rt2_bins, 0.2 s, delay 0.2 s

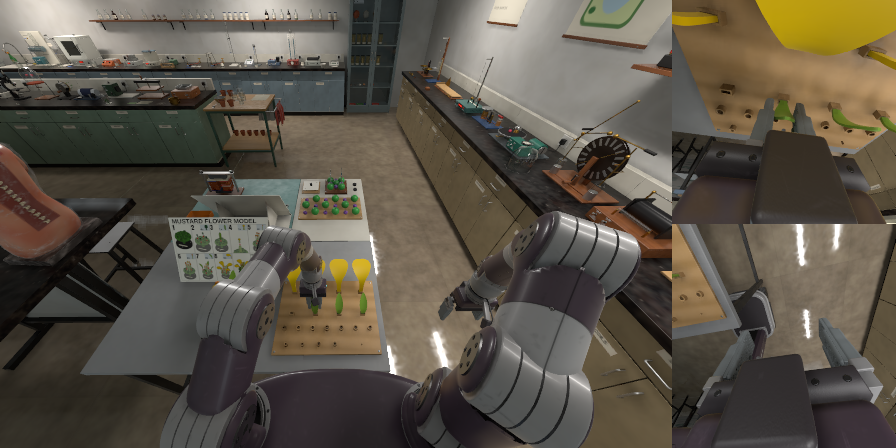R 316 -375 229, 0 0 -100, 0 -100 0, 94. L 430 81 60, -17 0 -99, 0 -100 0, 29. Base. Camera 25 -2 900, 71 0 -70, 0 -100 0

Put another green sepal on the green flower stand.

0 128 128 128 128 128 128 0 128 129 146 128 128 126 254 128 128 128
